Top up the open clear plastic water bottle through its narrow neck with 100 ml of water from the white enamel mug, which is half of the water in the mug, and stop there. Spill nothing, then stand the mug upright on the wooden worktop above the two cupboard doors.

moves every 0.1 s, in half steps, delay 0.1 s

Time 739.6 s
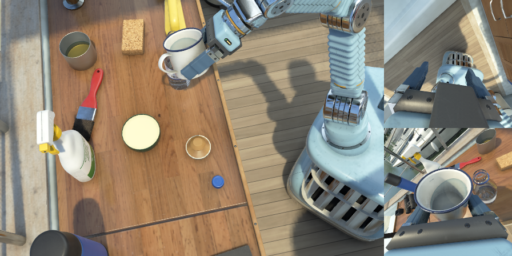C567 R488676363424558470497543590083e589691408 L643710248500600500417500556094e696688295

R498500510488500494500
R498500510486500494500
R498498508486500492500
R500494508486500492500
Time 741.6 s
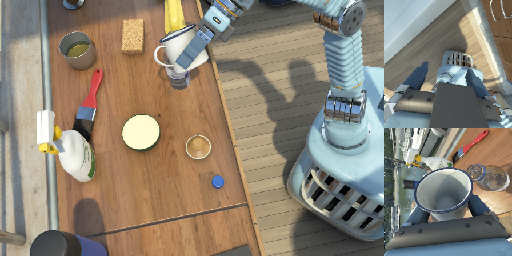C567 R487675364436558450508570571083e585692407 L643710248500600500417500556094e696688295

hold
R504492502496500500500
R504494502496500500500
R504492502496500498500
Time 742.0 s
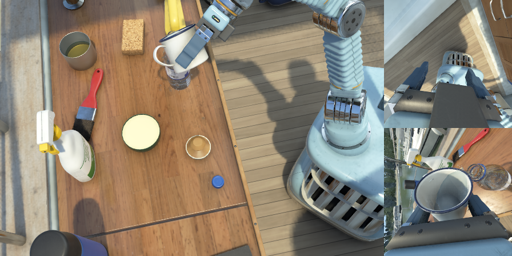C567 R488674364436558449509571569083e585692406 L643710248500600500417500556094e696688295

hold
R502492500498500498500
R502492500496500498500
hold
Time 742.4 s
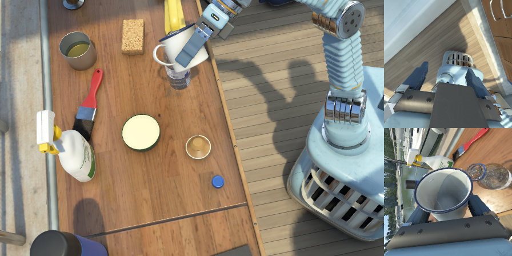C567 R487674364437558448510573568083e584692406 L643710248500600500417500556094e696688295

R504492500496500500500
R504492500496500500500
R504492502496500498500
R504492500496500498500
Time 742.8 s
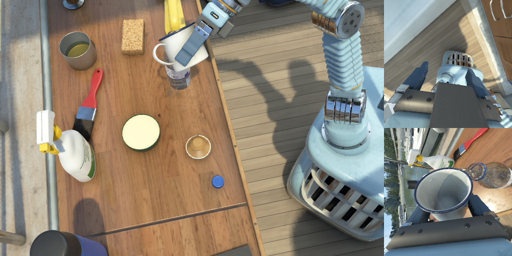C567 R488673364438557446511574566083e584692405 L643710248500600500417500556094e696688295

R502494500496500498500
R502494500496500498500
R502492502496500498500
hold
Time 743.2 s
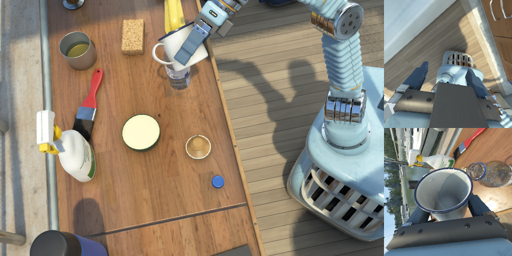C567 R487673364439557444512576564083e583692405 L643710248500600500417500556094e696688295

R504492502496500500500
R504492500496500498500
R504492500496500498500
R502492500496500498500
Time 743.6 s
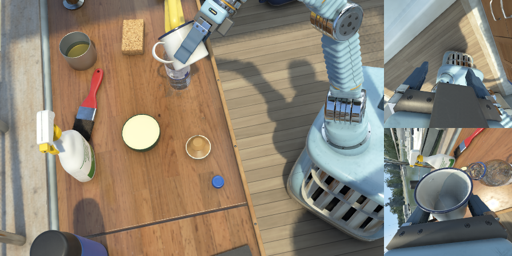C567 R488672364440556443513577562083e583692404 L643710248500600500417500556094e696688295

hold
R504492502496500498500
R504492500496500498500
R502492500496500498500
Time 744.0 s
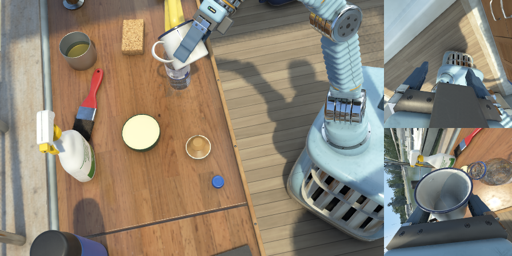C567 R488672364441555442515579560083e582692403 L643710248500600500417500556094e696688295

R502494500496500498500
R504492500494500498500
R504492502
R502492502496500500500
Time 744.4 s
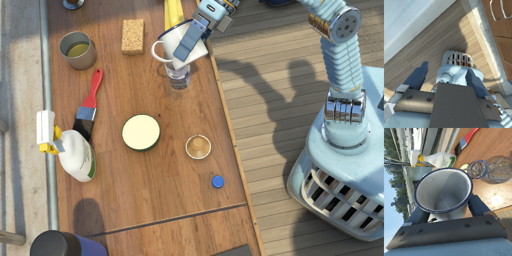C567 R488671364442555440516580557083e582692403 L643710248500600500417500556094e696688295

R502494502
R502494504
R502498504504500502500
R500502504510500506500
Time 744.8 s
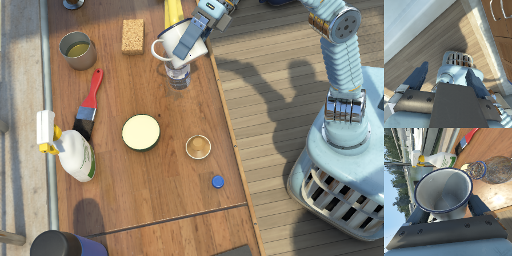C567 R487671364442554439516581556083e582692403 L643710248500600500417500556094e696688295

R500508504516500510500
R502508504520500512500
R504510502524500514500
R504508500528500514500
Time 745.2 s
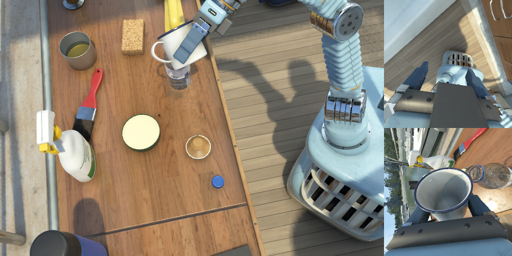C567 R487673365438557446511575566083e583692405 L643710248500600500417500556094e696688295

R506504498528500516500
R506502494526500516500
R508498492526500516500
R510496490526500514500
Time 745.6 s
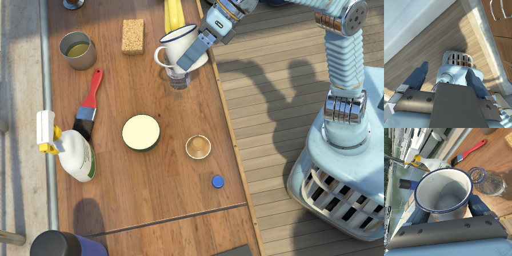C567 R487675364432559457503561579083e586691407 L643710248500600500417500556094e696688295

R510494490524500514500
R510496490520500512500
R508496490518500510500
R508496492516500510500
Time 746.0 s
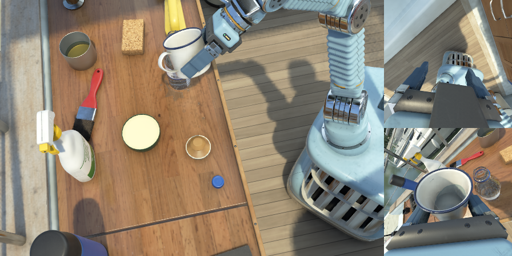C567 R489675362426559467498548588083e588691408 L643710248500600500417500556094e696688295

R506496494512500508500
R506496498510500506500
hold
hold
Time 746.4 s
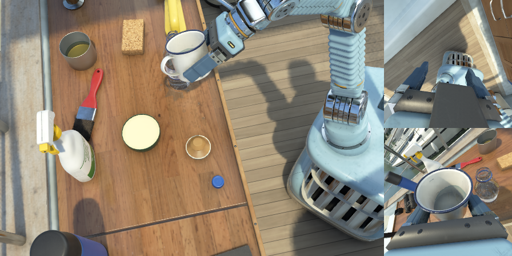C567 R490675361423558472496540592083e589691408 L643710248500600500417500556094e696688295

hold
hold
hold
hold
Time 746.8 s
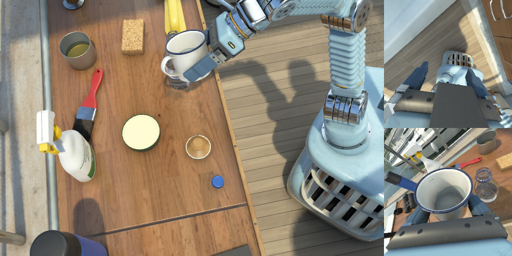C567 R490675361423558472496540592083e589691408 L643710248500600500417500556094e696688295

R502496500
R504496496
R506496490504500502500
R508496482506500504500
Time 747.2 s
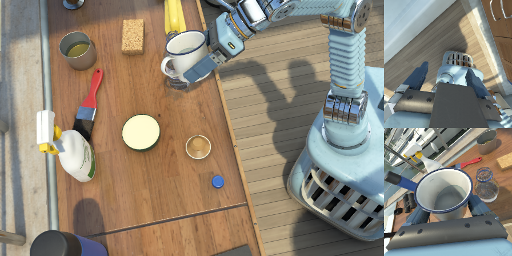C567 R490675360423558472496540592083e589691408 L643710248500600500417500556094e696688295

R508500472510500506500
R505504460512500508500
R497510446516500510500
R487516436520502512500
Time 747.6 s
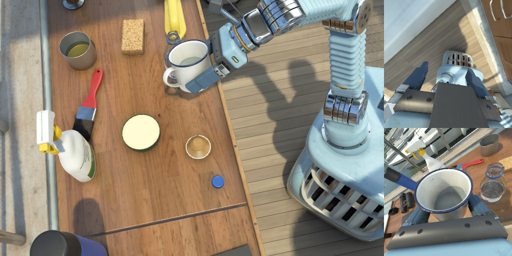C567 R490676355421556476495534594083e589690406 L643710248500600500417500556094e696688295

R475524428522502512500
R467528420524502512500
R459536417524502512500
R453540419522502514500
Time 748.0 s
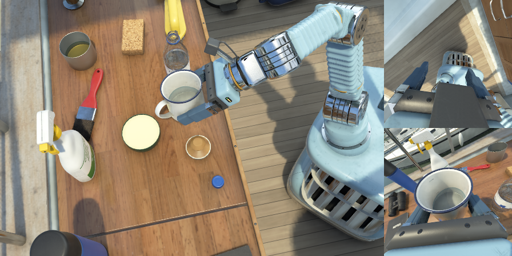C567 R484682338416553486494516599083e585689397 L643710248500600500417500556094e696688295

R449546421518502512500
R449550423514500510500
R447556425512502508500
R447562429510502506500
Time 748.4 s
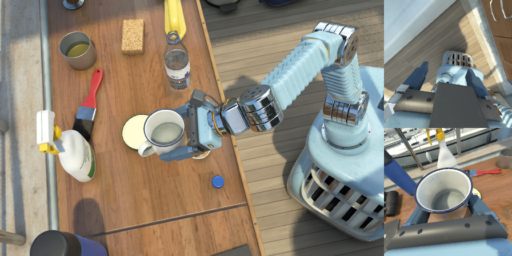C567 R474693322412548494495503600083e578690384 L643710248500600500417500556094e696688295

R449568431
R455572439
R463572451500502502500
R469570462
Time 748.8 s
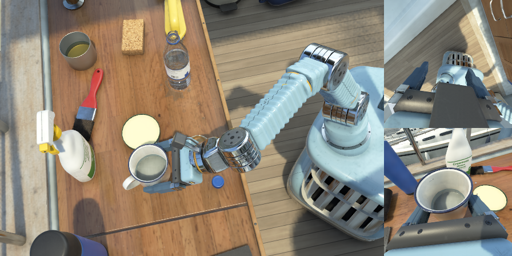C567 R463708309411546496496500600083e570694370 L643710248500600500417500556094e696688295

R480562474
R488554486
R496538494
R500526498
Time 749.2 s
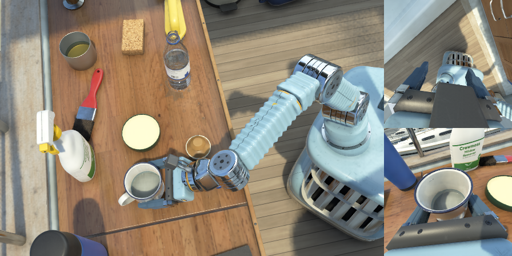C567 R459721304411545497496500600083e567697364 L643710248500600500417500556094e696688295

R502512500
R502504500
hold
hold
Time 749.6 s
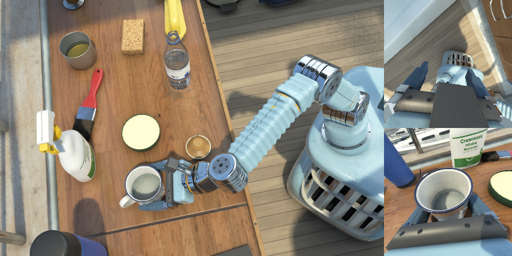C567 R459724303411545497496500600083e566697364 L643710248500600500417500556094e696688295

R502498502500500500512
hold
hold
hold
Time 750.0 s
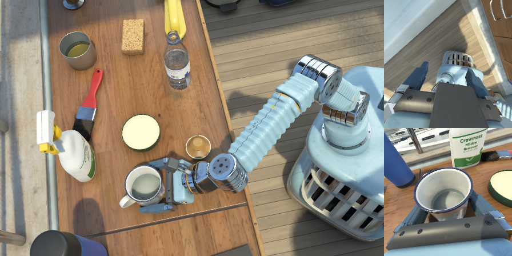C567 R459725303411545497496500600094e566697364 L643710248500600500417500556094e696688295

R506494500
R514488500
R526480502
R540472503
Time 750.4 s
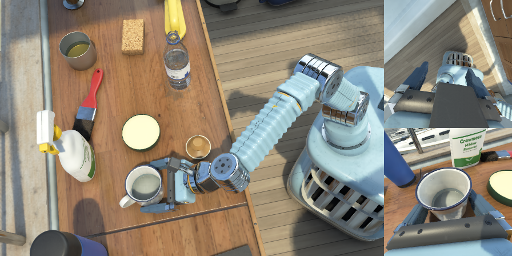C567 R460724303411545497496500600094e567697364 L643710248500600500417500556094e696688295

R554460503
R564444503
R570432503
R568424503
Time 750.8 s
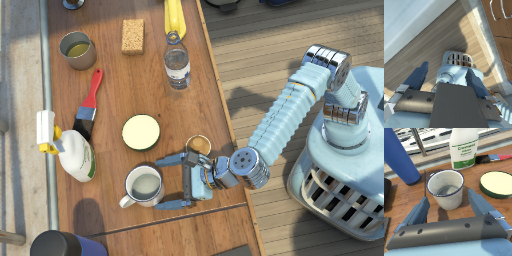C567 R471715304411545497496500600094e572693369 L643710248500600500417500556094e696688295

R560422503
R550428503
R538442503
R524460502
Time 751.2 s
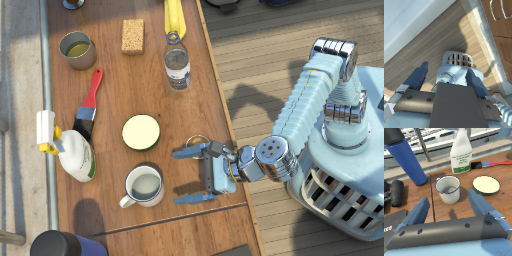C567 R483701304411545497496500600094e576691373 L644710248500600500417500556094e696688295

R512476502
R504488502
hold
hold
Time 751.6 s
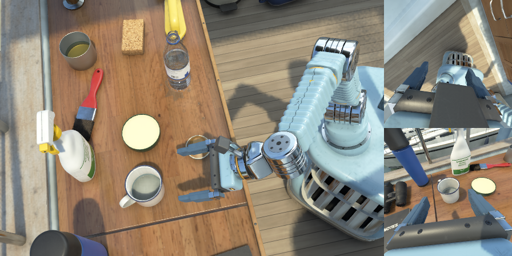C567 R485697304411546497496500600094e577690373 L643710248500600500417500556094e696688295

hold
hold
hold
hold
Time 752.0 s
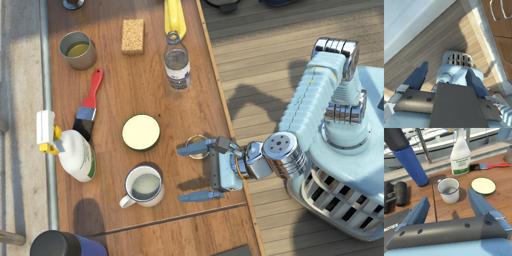C567 R485697304411545497496500600094e577690373 L644710248500600500417500556094e696688295

hold
hold
hold
hold
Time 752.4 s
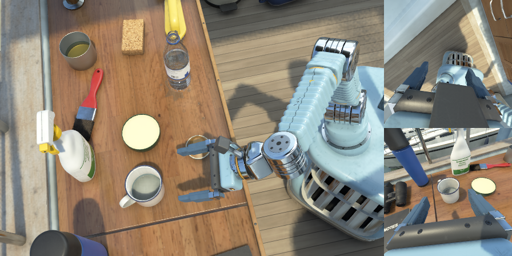C567 R485697304411545497496500600094e577690373 L644710248500600500417500556094e696688295

hold
hold
hold
hold
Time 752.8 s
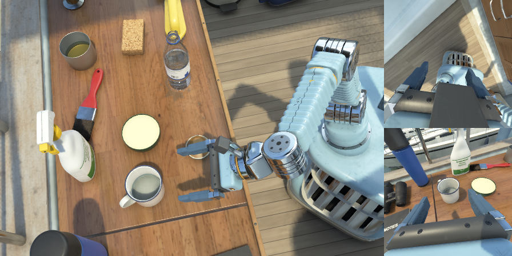C567 R485697304411545497496500600094e577690373 L644710248500600500417500556094e696688295

hold
hold
hold
hold
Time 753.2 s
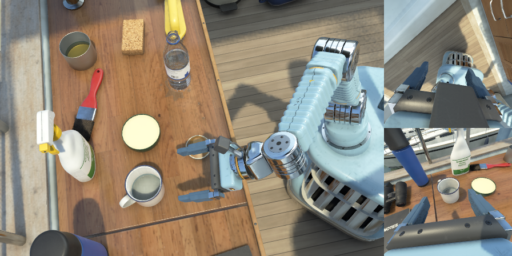C567 R485697304411545497496500600094e577690373 L644710248500600500417500556094e696688295

done
